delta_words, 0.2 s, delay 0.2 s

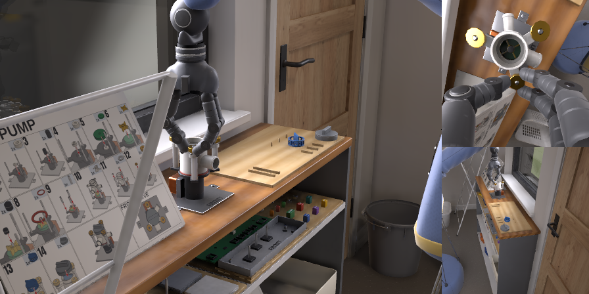R -58 423 1292, 1 100 0, 97 -1 -23, 10, tips 0 -18 176, 15 15 178, -15 14 177. Camera 1427, 0 32 95, 100 0 0

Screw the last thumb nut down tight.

R right 1 up 1 cw 15 close 10t500530484i500477489m500480490
